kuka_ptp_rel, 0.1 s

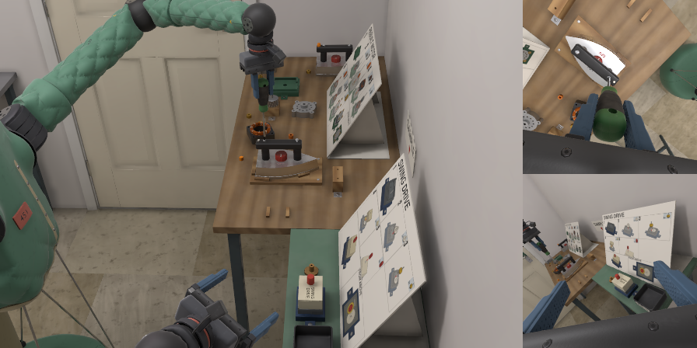R joints 29 56 13 110 -74 70 -8, 709 -487 318, 61 76 -22, 71 -65 -27, 110. L joints 118 52 -99 99 -70 98 -22, 764 303 283, 0 -3 -100, -93 -36 1, 31. Torso joints 505. Base. Camera 756 -1247 1151, -1 80 -60, 100 -3 -5

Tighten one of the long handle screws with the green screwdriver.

L: PTP_REL {A1 -0.43, A2 0.07, A3 0.57, A4 -0.02, A5 0.00, A6 0.18, A7 -4.00}
L: GRIP(21.8)
